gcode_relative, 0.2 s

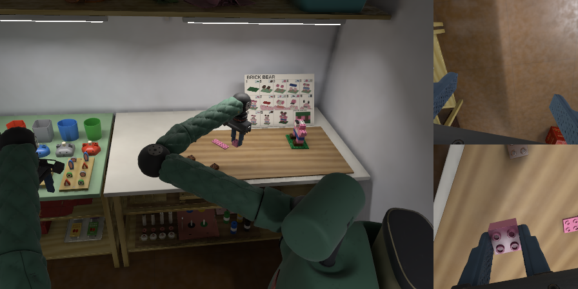R 365 -767 146, 0 0 -100, 85 -53 0, 30. L 865 -52 326, 0 0 -100, 0 100 0, 110. Base. Camera 269 563 1071, 12 -81 -58, -98 -18 6

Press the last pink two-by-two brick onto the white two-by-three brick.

T1 G91 G1 X-34.8 Y-31.0 Z10.7 A0.4 B0.0 C5.0 S0.0
